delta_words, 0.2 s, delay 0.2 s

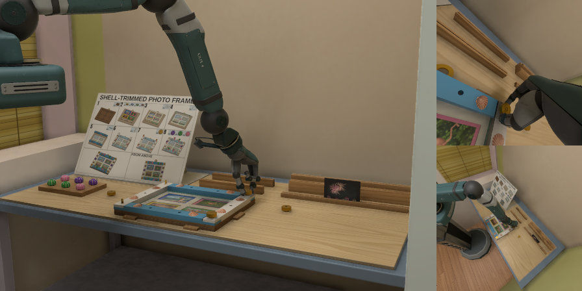R 77 406 1408, 7 99 -13, 75 3 66, 9, tips 13 29 124, 16 64 125, 7 44 70. Base. Camera 1259, 0 19 98, 100 1 0

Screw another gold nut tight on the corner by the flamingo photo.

R right 1 near 2 tipaway 20 cw 32 tipleft 10 close 9t506516495i502485495m500500496 B500500500
